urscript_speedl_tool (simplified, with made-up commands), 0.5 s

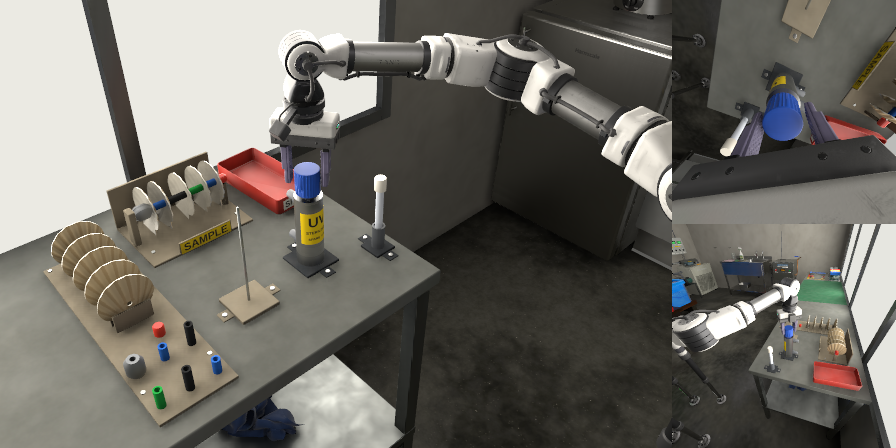R -56 600 939, 0 100 -1, -98 0 20, 56. Base. Camera 1572, 0 60 80, 100 1 0

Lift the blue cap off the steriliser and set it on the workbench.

speedl(in_tool([0.000, 0.000, 0.001, 0.00, 0.00, 1.95]), a=5)
rq_move(126)
set_base([0.000, 0.000, 0.000])
